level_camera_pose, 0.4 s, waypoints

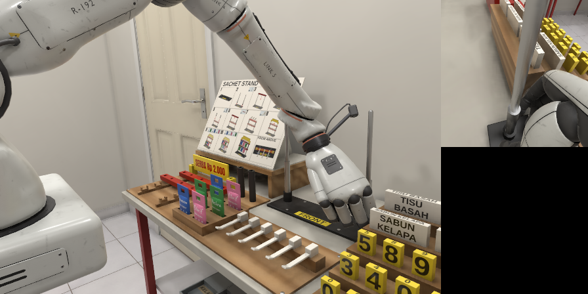R 311 346 675, 41 89 20, 3 21 -98, 21, tips 21 37 176, 23 96 178, 8 62 106, -14 57 94, -30 56 85. Base. Camera 376, -1 22 97, 100 7 0
R578587419541589520503521402021t500500500i500500500m500500500r500500500l500500500 B500500500

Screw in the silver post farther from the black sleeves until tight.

R578587419541589520504521402015t500504500i499497500m501500500
